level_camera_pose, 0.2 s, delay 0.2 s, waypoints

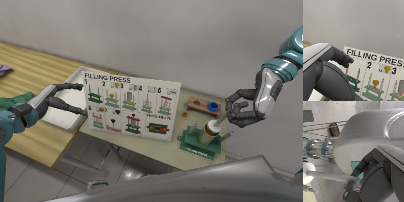R 206 325 183, -64 76 11, -17 0 -99, 0, tips 17 35 106, 19 55 108, 6 45 63. L -242 367 263, 69 65 32, 39 5 -92, 96, tips 15 12 123, 21 -106 124, 4 -106 125. Base. Camera 625, 0 82 57, 100 0 0
R552581296436576511483500401000t500500500i500500500m500500500 L440592316569565532539505408096t500500500i500500500m500500500 B500500500

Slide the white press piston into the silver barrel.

R551584295436576511483500401001t501513493i503488492m500499501
